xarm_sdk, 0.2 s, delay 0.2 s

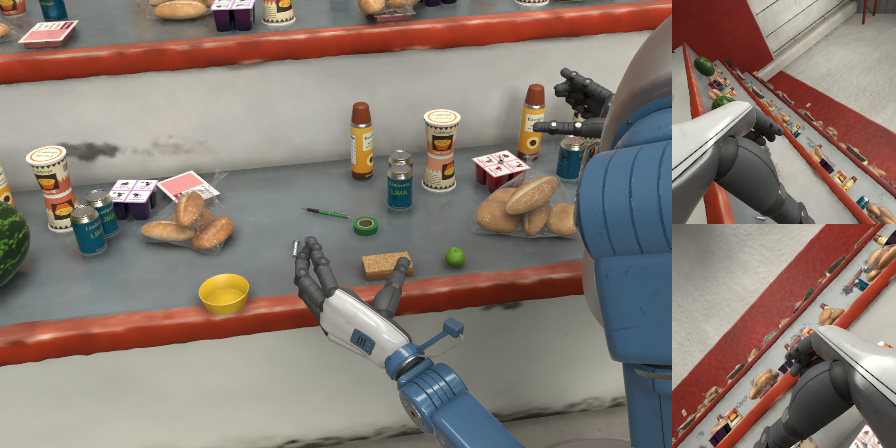R 458 -543 349, 97 14 17, 6 -92 40, 128, tips 21 -15 175, 27 148 177, 6 118 174, -18 128 174, -40 139 150. L 535 92 278, 58 -80 14, -76 -59 -26, 136, tips 21 15 175, 30 -148 177, 6 -149 178, -18 -150 173, -40 -147 146. Camera -24 834 963, 52 -65 -55, -79 -61 -4
right.set_servo_cartesian([458.2, -543.4, 348.6, 66.5, -64.4, 119.8])
right.set_gripper_position(795)
right.move_thumb(21.2, -15.5, 175.3)
right.move_index(26.8, 148.4, 176.8)
right.move_middle(5.8, 118.2, 174.2)
right.move_ring(-17.6, 127.9, 174.1)
right.move_little(-39.5, 138.9, 149.9)
left.set_servo_cartesian([534.9, 92.3, 278.3, -62.5, -72.7, -170.7])
left.set_gripper_position(850)
left.move_thumb(21.3, 15.4, 175.3)
left.move_index(29.9, -148.4, 177.0)
left.move_middle(5.6, -149.0, 177.9)
left.move_ring(-17.8, -149.9, 172.6)
left.move_little(-39.9, -147.0, 145.9)

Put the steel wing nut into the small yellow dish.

right.set_servo_cartesian([458.1, -543.4, 348.4, 66.5, -64.3, 119.8])
right.set_gripper_position(608)
right.move_index(21.8, 148.4, 175.9)
right.move_middle(8.6, 61.8, 110.6)
right.move_ring(-14.8, 56.2, 95.3)
right.move_little(-30.2, 54.1, 90.5)
